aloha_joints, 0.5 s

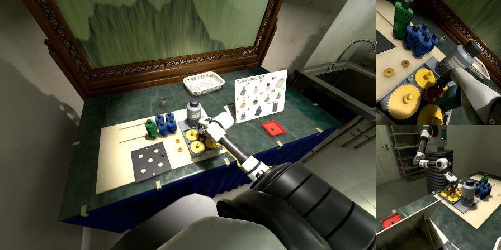R joints -5 34 109 26 -62 14, 434 -378 101, 2 1 -100, 100 -4 2, 13, tips 15 32 124, 24 60 125, 6 61 125, -10 43 56, -22 42 51. Torso joints 396. Base. Head -32 49. Camera 63 -46 745, 55 -34 -76, -52 -85 0
[-0.092, 0.588, 1.895, 0.448, -1.086, 0.250, 0.14, 0.015, 0.032, 0.124, 0.024, 0.060, 0.125, 0.006, 0.061, 0.125, -0.010, 0.043, 0.056, -0.022, 0.042, 0.051, 0.396, 0.000, 0.000, 0.000, -0.550, 0.851]

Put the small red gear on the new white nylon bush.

[-0.091, 0.531, 1.814, 0.421, -1.013, 0.194, 0.00, 0.016, 0.046, 0.120, 0.022, 0.052, 0.123, 0.006, 0.055, 0.122, -0.010, 0.042, 0.056, -0.021, 0.041, 0.051, 0.396, 0.000, 0.000, 0.000, -0.548, 0.850]
